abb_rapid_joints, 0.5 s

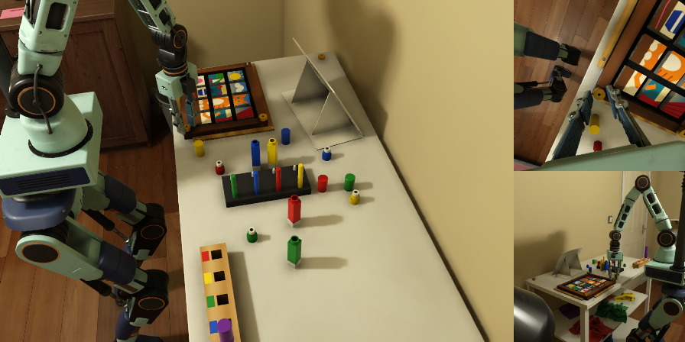R joints -7 24 21 137 -23 22 -85, 320 139 853, -1 0 -100, 74 67 -1, 31. Torso joints 356. Base. Camera 385 -901 1730, 8 68 -73, 99 -17 -4
MoveAbsJ [-6.5,24.2,20.9,137.1,-22.7,22.2,-85.1], vmax, fine, tool0;
g_MoveTo 31.3;
Set_torso [356.3];
Set_base [0.0,0.0,0.0];

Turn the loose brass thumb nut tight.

MoveAbsJ [6.7,27.3,36.0,137.2,-39.2,25.8,-136.8], vmax, fine, tool0;
